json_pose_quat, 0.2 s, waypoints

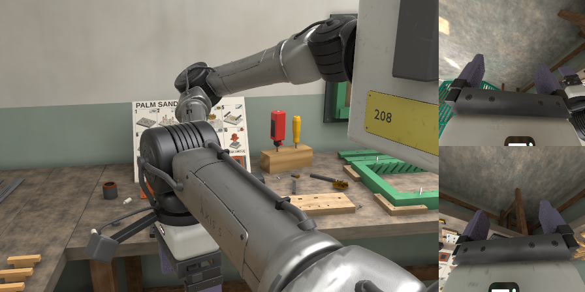R 330 -258 118, 0 0 -100, 91 41 0, 94. L 449 -10 243, 0 0 -100, 0 -100 0, 94. Base. Camera 571 377 564, -38 -87 -32, -91 41 -2
{"right": {"position": [0.330, -0.258, 0.118], "rotation": [0.001, 0.541, 0.841, 0.001], "gripper": 0.094}, "left": {"position": [0.449, -0.010, 0.243], "rotation": [0.000, 1.000, 0.000, 0.000], "gripper": 0.094}, "base": [0.000, 0.000, 0.000]}

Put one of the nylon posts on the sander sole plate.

{"right": {"position": [0.330, -0.259, 0.118]}, "left": {"position": [0.448, -0.011, 0.243]}, "base": [-0.003, -0.006, 0.003]}
